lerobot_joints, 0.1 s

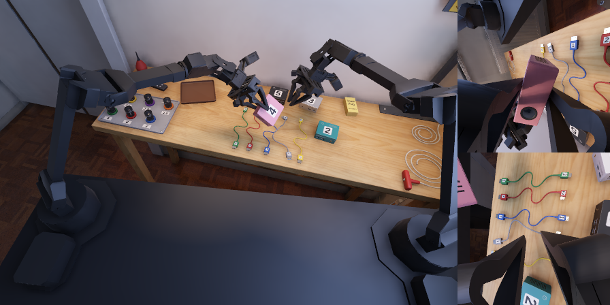R joints 26 40 60 28 82 103, 494 -149 122, -22 41 -88, 97 19 -15, 22. L joints 43 37 68 56 56 -17, 403 -47 172, -16 -79 -59, 52 44 -74, 29. Camera -136 7 695, 56 6 -82, 10 -99 0
{"right_j1.pos": 26.3, "right_j2.pos": 39.7, "right_j3.pos": 60.0, "right_j4.pos": 28.3, "right_j5.pos": 82.0, "right_j6.pos": 103.0, "right_grip.pos": 33, "left_j1.pos": 43.4, "left_j2.pos": 36.6, "left_j3.pos": 67.5, "left_j4.pos": 55.8, "left_j5.pos": 56.4, "left_j6.pos": -17.5, "left_grip.pos": 43}

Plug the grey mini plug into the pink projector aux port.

{"right_j1.pos": 26.8, "right_j2.pos": 40.6, "right_j3.pos": 61.3, "right_j4.pos": 24.7, "right_j5.pos": 77.6, "right_j6.pos": 105.8, "right_grip.pos": 33, "left_j1.pos": 40.9, "left_j2.pos": 36.2, "left_j3.pos": 70.8, "left_j4.pos": 67.4, "left_j5.pos": 59.6, "left_j6.pos": -19.0, "left_grip.pos": 28}
